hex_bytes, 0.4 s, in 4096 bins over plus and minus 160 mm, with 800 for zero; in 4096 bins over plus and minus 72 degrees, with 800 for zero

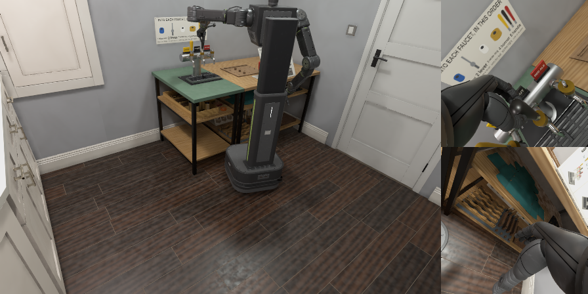R 601 855 2060, 20 98 -2, -39 10 91, 81, tips 13 -10 103, 18 89 104, 3 90 105, -11 90 102, -24 88 86. L -130 428 2277, 0 100 -1, 43 -1 -90, 21, tips 14 -20 105, 22 -54 106, 6 -53 105, -9 -36 47, -18 -35 43. Base. Camera 1515, 3 55 84, 100 -5 0

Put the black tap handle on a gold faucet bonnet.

8008008008008008000008008008008008008008008008008008008008008008007FD7FD7FF7FF7EFCDAED680F7FC7FF800800800800800800800800800800800800800800800
